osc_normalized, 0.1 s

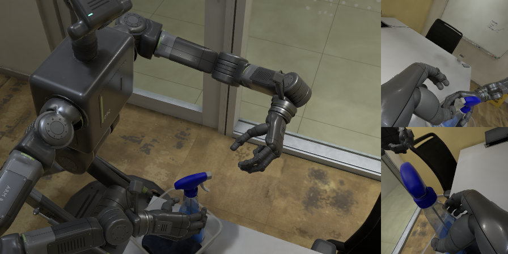R 404 -186 905, 9 84 -53, 100 -10 0, 63, tips 15 9 124, 21 87 126, 4 86 125, -12 86 122, -27 82 109. L 504 -98 1065, -70 -57 -44, -63 77 0, 42, tips 15 -18 124, 24 -75 125, 6 -75 125, -10 -40 66, -22 -38 59. Camera 646 -774 1939, -25 62 -75, 93 37 0

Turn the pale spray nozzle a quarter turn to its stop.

[-0.001, 0.007, -0.003, 0.000, 0.000, 0.000, -0.12, 0.000, 0.008, 0.000, 0.000, -0.008, 0.000, 0.000, -0.010, 0.000, 0.000, -0.010, 0.000, 0.000, -0.015, 0.001, -0.021, -0.016, -0.020, 0.000, 0.000, 0.000, 0.12, 0.000, 0.000, 0.000, 0.000, 0.000, 0.000, 0.000, 0.000, 0.000, 0.000, 0.000, 0.000, 0.000, 0.000, 0.000]
